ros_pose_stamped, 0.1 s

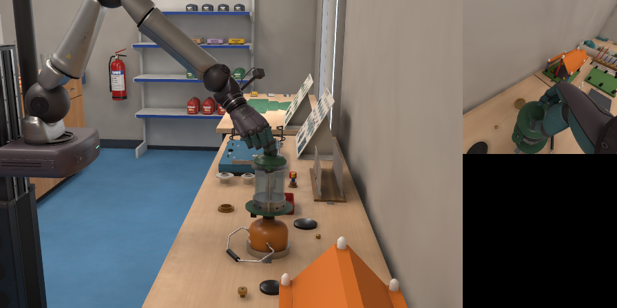R 662 -26 286, 41 18 -89, 41 -91 0, 19, tips 16 21 125, 16 65 126, 7 45 63, -11 43 56, -22 42 51. Base. Camera 679 -1325 632, -9 96 -27, 100 9 0
pose: {position: {x: 0.6619, y: -0.0261, z: 0.2863}, orientation: {x: -0.951, y: -0.206, z: -0.227, w: 0.048}}
gripper: {position: 0.0186}
thumb: {thumb_x: 0.0157, thumb_y: 0.0211, thumb_z: 0.1246}
index: {index_x: 0.0157, index_y: 0.0645, index_z: 0.1260}
middle: {middle_x: 0.0068, middle_y: 0.0449, middle_z: 0.0626}
ring: {ring_x: -0.0105, ring_y: 0.0430, ring_z: 0.0559}
little: {little_x: -0.0219, little_y: 0.0419, little_z: 0.0511}
base: {forward: 0.0000, left: 0.0000, turn_left: 0.000}

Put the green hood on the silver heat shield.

pose: {position: {x: 0.6621, y: -0.0264, z: 0.2836}, orientation: {x: -0.951, y: -0.206, z: -0.227, w: 0.048}}
gripper: {position: 0.0037}
thumb: {thumb_x: 0.0180, thumb_y: 0.0441, thumb_z: 0.1185}
index: {index_x: 0.0183, index_y: 0.0418, index_z: 0.1181}
middle: {middle_x: 0.0067, middle_y: 0.0446, middle_z: 0.0632}
ring: {ring_x: -0.0108, ring_y: 0.0434, ring_z: 0.0556}
little: {little_x: -0.0213, little_y: 0.0416, little_z: 0.0514}
